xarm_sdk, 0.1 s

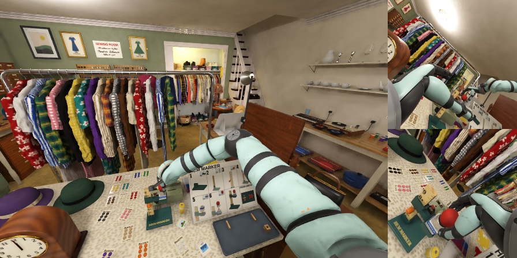R 582 -105 244, 3 3 -100, 100 5 3, 46, tips 13 10 104, 20 69 105, 5 69 105. L 347 182 266, 21 -96 17, -92 -25 -30, 81, tips 13 10 103, 18 -89 104, 3 -89 105. Base. Camera 88 -39 778, 82 -40 -41, -43 -90 1
right.set_servo_cartesian([581.6, -105.4, 243.6, 178.4, -1.7, 92.8])
right.set_gripper_position(490)
right.move_thumb(12.8, 9.7, 104.3)
right.move_index(19.9, 69.0, 105.4)
right.move_middle(4.9, 68.6, 105.0)
left.set_servo_cartesian([347.5, 181.6, 266.1, -60.3, -70.1, 164.2])
left.set_gripper_position(850)
left.move_thumb(12.7, 10.3, 103.3)
left.move_index(17.8, -89.0, 104.3)
left.move_middle(3.4, -89.5, 105.3)
base.move(0.0, 0.0, 0.0)

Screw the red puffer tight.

right.set_servo_cartesian([581.9, -106.8, 244.1, 177.7, -1.8, 114.3])
right.set_gripper_position(495)
right.move_thumb(12.9, 9.4, 104.4)
right.move_index(19.9, 69.2, 105.4)
right.move_middle(4.9, 69.0, 104.9)
left.set_servo_cartesian([347.5, 181.3, 266.1, -60.4, -70.0, 164.4])
base.move(0.0, -0.2, 0.0)
